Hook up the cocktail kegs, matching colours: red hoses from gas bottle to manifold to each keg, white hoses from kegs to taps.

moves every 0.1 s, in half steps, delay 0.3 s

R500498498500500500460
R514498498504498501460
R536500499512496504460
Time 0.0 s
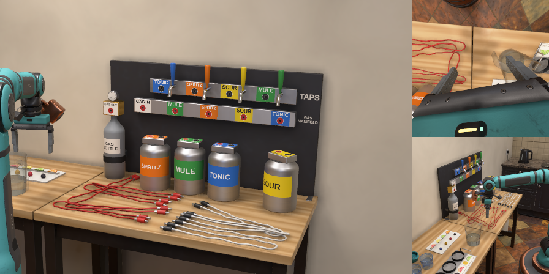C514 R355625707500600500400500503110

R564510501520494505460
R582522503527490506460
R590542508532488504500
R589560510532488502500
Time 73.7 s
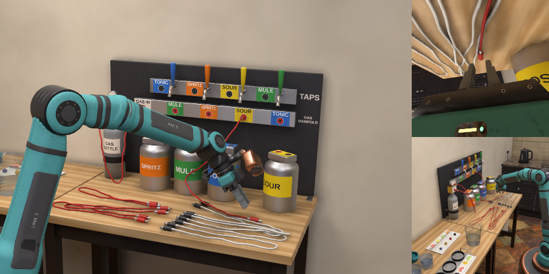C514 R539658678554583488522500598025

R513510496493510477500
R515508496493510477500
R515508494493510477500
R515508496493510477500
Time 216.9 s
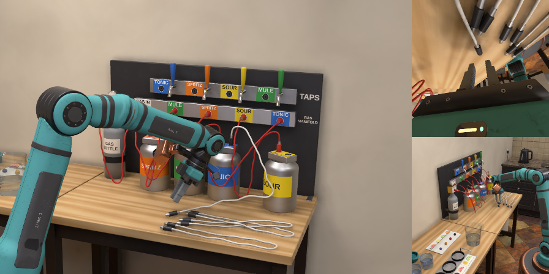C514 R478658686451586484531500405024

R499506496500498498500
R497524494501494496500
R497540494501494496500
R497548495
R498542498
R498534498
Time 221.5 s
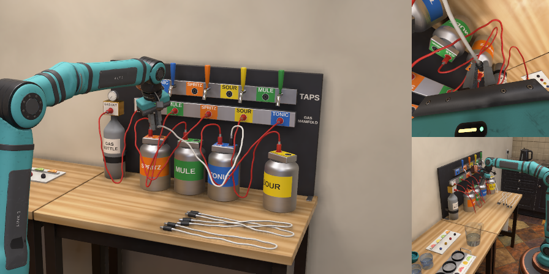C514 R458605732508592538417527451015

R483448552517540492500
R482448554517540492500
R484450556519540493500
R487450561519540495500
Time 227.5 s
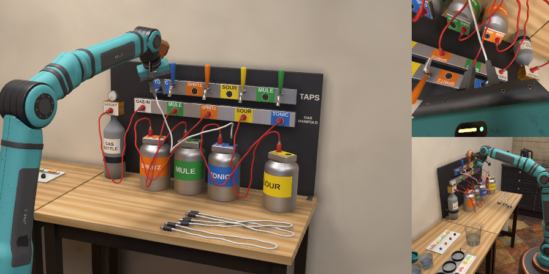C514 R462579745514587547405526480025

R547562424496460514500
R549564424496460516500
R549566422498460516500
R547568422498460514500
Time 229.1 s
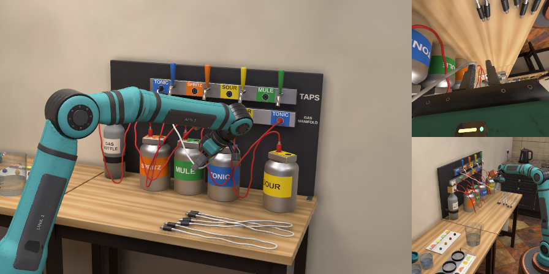C514 R496633694443578525461501408026

R501496496500500500500 B500500500
R501482496496504497500
hold
R511520481487498492503
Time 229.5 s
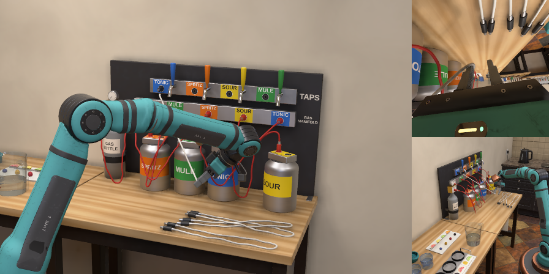C514 R497646693433570523474507404032

hold
hold
R506510485489500494500
R504508486
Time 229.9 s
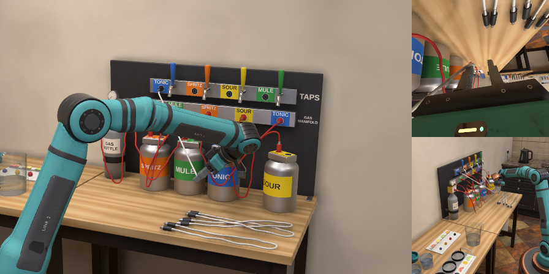C514 R497641694433570527471509405033

hold
R504508488
R504506488
R503506490
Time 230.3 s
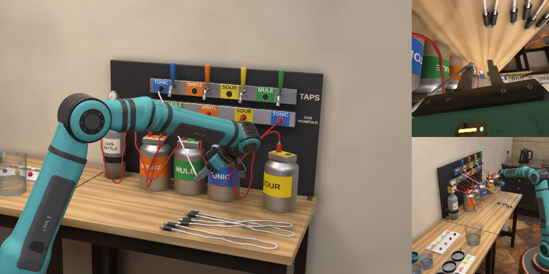C514 R497641694433570526472509404033

R503506490
R503506492
R503504492
hold
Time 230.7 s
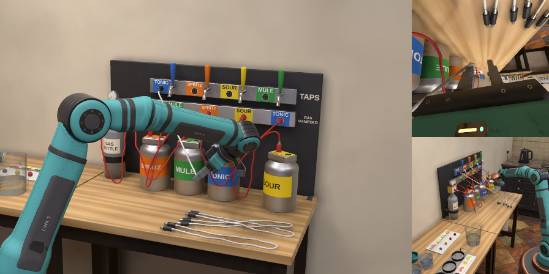C514 R497641694434570526472508404032

hold
hold
R501506490
hold
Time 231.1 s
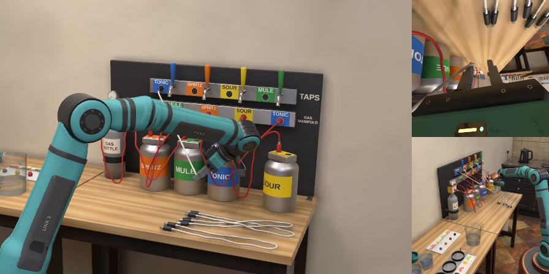C514 R497640695434571525472508404032

hold
hold
hold
hold
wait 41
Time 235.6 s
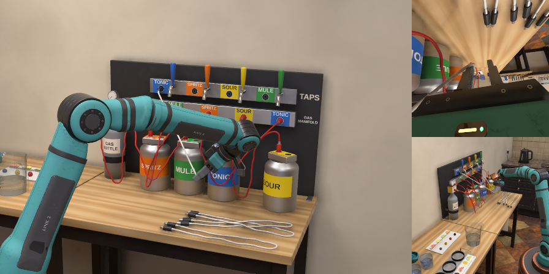C514 R496641695434571525472507404032

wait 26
R494492497
R487480504
R481464509
R476452511
R476442511
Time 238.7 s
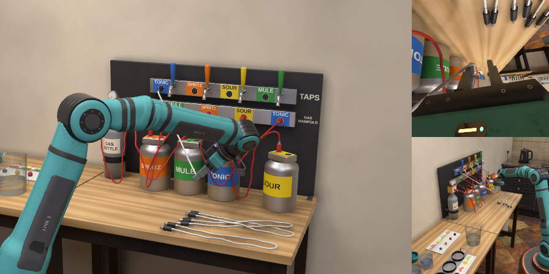C514 R496640695434571525472507404031

R483434508
R494432501
R503436494
R505456493
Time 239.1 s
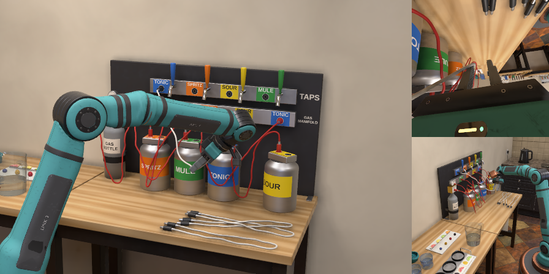C514 R493632697435572523472505404030

hold
hold
hold
R498496498
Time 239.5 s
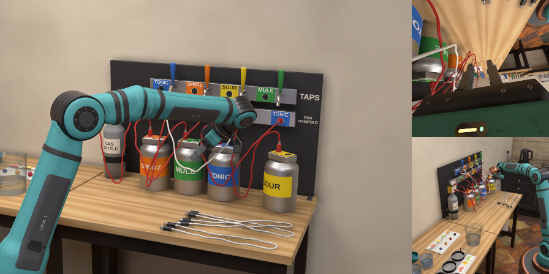C514 R493622696435573523472505404030

hold
hold
hold
hold
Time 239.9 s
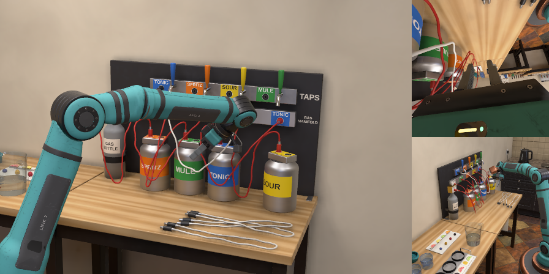C514 R493622697435572523472505404030

hold
hold
hold
hold
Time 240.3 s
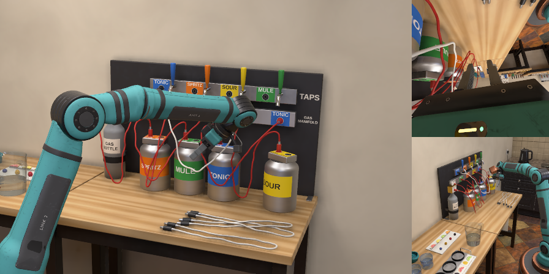C514 R493622696435572523472505404030

hold
hold
hold
R488484511499508496494
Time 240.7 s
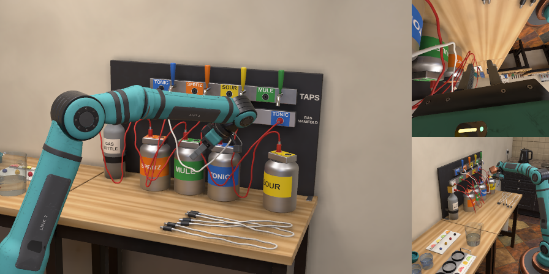C514 R493622696435572523472505404030

R476470525495516493500
R464454539493526489500
R457446549494532487500
R452436554494536485500
